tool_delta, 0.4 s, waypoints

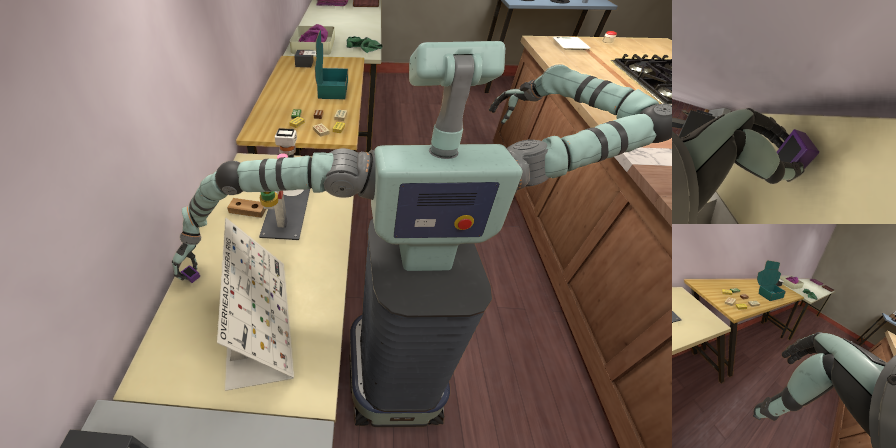R 545 595 1128, -40 91 -5, -13 0 99, 71, tips 13 -3 105, 17 81 105, 3 81 105. L -514 977 765, 14 98 -10, 61 0 79, 32, tips 13 -18 104, 18 -62 105, 3 -63 105. Base. Camera 1762, -1 70 71, 100 1 0

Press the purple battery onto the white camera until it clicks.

R500500500500500500501t500500500i500500500m500501500 L497501482500500501485t501481495i500512497m500507498 B500500500
